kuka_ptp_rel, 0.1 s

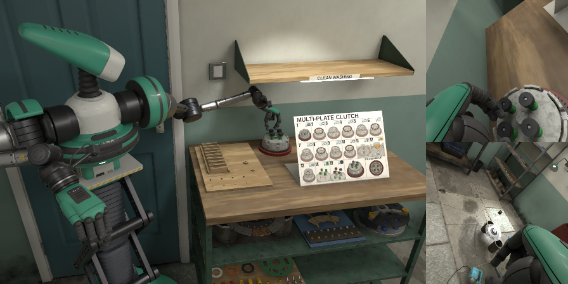R joints 112 71 -98 124 69 -63 48, 485 -202 278, 13 2 -99, 97 21 13, 5, tips 15 32 125, 16 61 126, 7 43 74, -10 40 66, -21 39 59. L joints -33 53 75 63 42 -66 11, 108 869 114, -1 0 -100, -28 -96 1, 29, tips 15 -26 124, 24 -68 125, 8 -72 127, -10 -40 66, -21 -39 60. Torso joints 314. Base. Camera 1076 -389 801, -67 59 -44, 66 75 0

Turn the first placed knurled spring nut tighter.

R: PTP_REL {A1 0.01, A2 0.07, A3 0.01, A4 0.07, A5 -0.01, A6 -0.01, A7 0.01}
R: GRIP(5.1)
L: PTP_REL {A1 1.27, A2 0.74, A3 -2.21, A4 -0.01, A5 -4.52, A6 -2.62, A7 9.42}
L: GRIP(27.1)
